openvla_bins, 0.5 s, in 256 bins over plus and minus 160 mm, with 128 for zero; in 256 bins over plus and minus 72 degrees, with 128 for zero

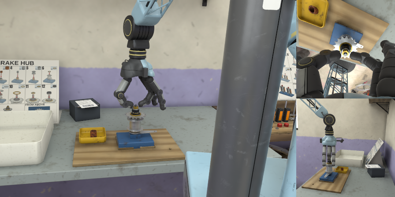R -45 29 972, -4 96 27, 86 -10 49, 21, tips 0 -24 158, 30 99 174, 0 21 160, -30 98 174. Camera 453, 4 -96 -27

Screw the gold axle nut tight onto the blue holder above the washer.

128 128 128 132 41 103 34 128 129 128 128 139 120 128 128 128 128 141 119
